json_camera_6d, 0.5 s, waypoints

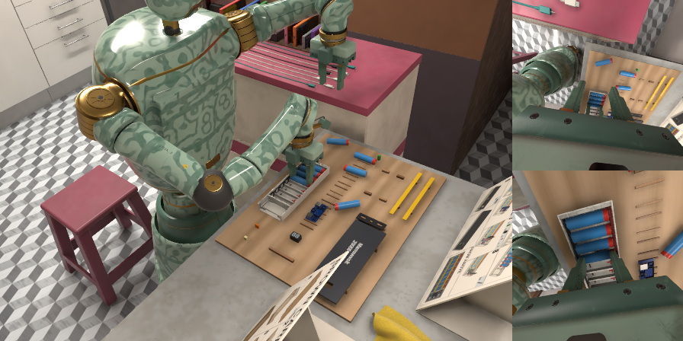R 122 14 1196, 9 74 66, 77 37 -52, 44. L 206 -241 1202, 8 75 66, 77 37 -52, 44. Base. Camera 851, -8 -75 -66
{"right": {"position": [0.122, 0.014, 1.196], "rotation": [0.632, -0.555, 0.541, 0.770, 0.372, -0.518], "gripper": 0.044}, "left": {"position": [0.206, -0.241, 1.202], "rotation": [0.630, -0.551, 0.547, 0.772, 0.368, -0.518], "gripper": 0.044}, "base": [0.000, 0.000, 0.000]}

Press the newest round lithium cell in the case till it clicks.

{"right": {"position": [0.121, 0.009, 1.191], "rotation": [0.633, -0.552, 0.543, 0.770, 0.374, -0.517], "gripper": 0.044}, "left": {"position": [0.207, -0.240, 1.202], "rotation": [0.630, -0.551, 0.547, 0.772, 0.370, -0.517], "gripper": 0.044}, "base": [0.000, 0.000, 0.000]}
